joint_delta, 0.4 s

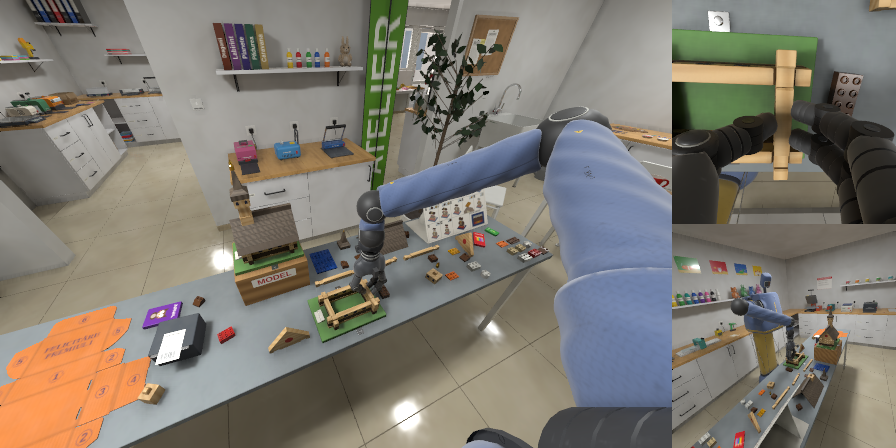R joints 104 43 -124 122 -66 -6 -113, 614 -252 82, 1 -5 -100, 15 -99 5, 10, tips 0 -17 175, 15 15 178, -15 15 177. Torso joints 683. Base. Camera 141 -26 773, 77 -18 -61, -23 -97 0

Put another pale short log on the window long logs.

R500500500500500500500505t500497501i500504500m500503500 B500500500
